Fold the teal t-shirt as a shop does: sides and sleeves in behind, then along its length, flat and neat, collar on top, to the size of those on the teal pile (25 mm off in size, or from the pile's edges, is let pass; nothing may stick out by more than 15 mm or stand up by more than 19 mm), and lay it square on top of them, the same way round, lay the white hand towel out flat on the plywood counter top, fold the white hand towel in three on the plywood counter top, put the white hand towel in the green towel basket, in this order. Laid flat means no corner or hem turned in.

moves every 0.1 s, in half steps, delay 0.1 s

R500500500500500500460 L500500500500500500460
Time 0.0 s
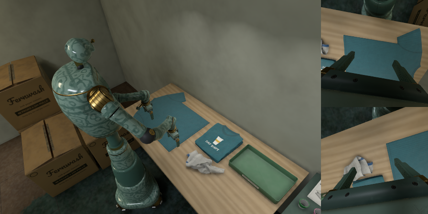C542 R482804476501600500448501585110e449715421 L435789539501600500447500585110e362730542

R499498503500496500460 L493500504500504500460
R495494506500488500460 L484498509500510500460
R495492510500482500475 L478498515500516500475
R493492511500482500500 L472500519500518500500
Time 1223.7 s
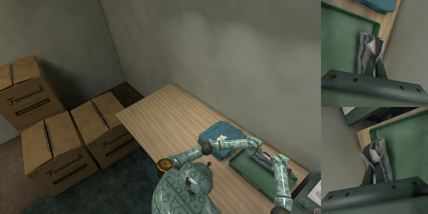C542 R658820416544584532432554450008e609789332 L631820453544584532568445549007e535784439

R498496501
hold
L497498499
hold
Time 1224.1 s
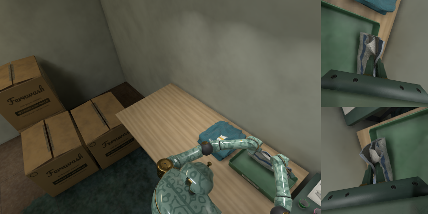C542 R657820416544584532432554450008e609789332 L631820453544584532568445549007e535784439

hold
hold
hold
hold
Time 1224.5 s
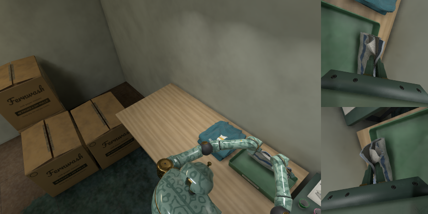C542 R657820416544584532432554450008e609789332 L631820453544584532568445549007e535784439

hold
hold
hold
hold
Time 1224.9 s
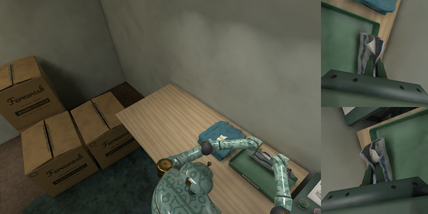C542 R657820416544584532432554450008e609789332 L631820453544584532568445549007e535784439

R500500500 L500498500
R500502500 L501500502
R502504499 L501504502
R502504499 L502506499
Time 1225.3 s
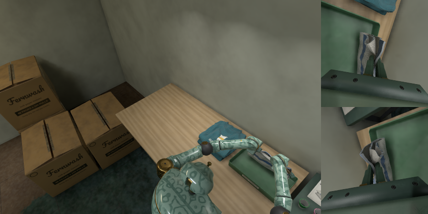C542 R658821416544584532432554450008e609789332 L631821453544584532568445549007e535784439

R501506502 L502506499
R500508500 L500508500
R500510500 L498510501
R500512500 L498512501
